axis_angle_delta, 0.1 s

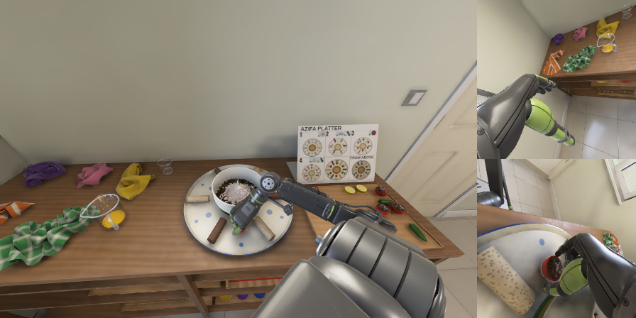R 337 -276 34, 28 4 -96, -14 99 0, 40, tips 14 8 125, 15 81 126, 7 44 69, -10 41 61, -22 41 56. L 291 440 468, 0 0 -100, -100 0 0, 96, tips 15 12 123, 21 -106 124, 4 -106 125, -13 -107 122, -28 -104 102. Base. Head -40 37. Camera 87 -55 615, 61 -51 -60, -64 -77 0

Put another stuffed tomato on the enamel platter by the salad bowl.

right position: 0.0 0.0 0.0; gripper: 5.1; thumb: 0.1 -0.6 0.0; index: 0.0 1.0 -0.1; middle: 0.0 -0.1 0.5; ring: 0.0 0.0 0.3; little: 0.0 -0.1 0.3
left position: 0.0 0.0 0.0
base: 0.0 0.0 0.0
